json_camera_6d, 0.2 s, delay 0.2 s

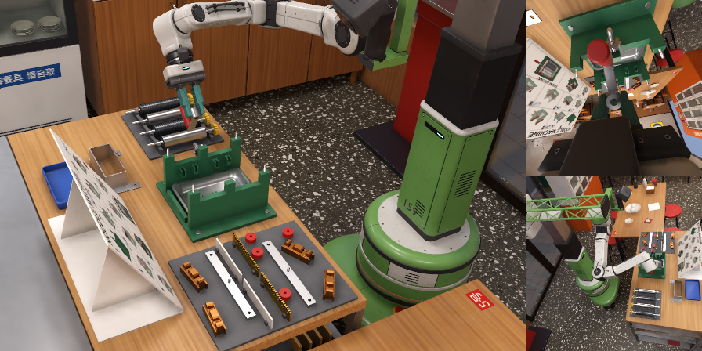R -175 -163 1672, 26 96 -1, 90 -24 37, 24. Base. Camera 1953, 6 -79 -61
{"arm": {"position": [-0.175, -0.163, 1.672], "rotation": [-0.357, 0.112, 0.927, 0.896, -0.240, 0.374], "gripper": 0.024}, "base": [0.000, 0.000, 0.000]}

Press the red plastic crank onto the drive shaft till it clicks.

{"arm": {"position": [-0.201, -0.164, 1.757], "rotation": [-0.188, 0.569, 0.800, 0.882, -0.260, 0.393], "gripper": 0.000}, "base": [0.000, 0.000, 0.000]}
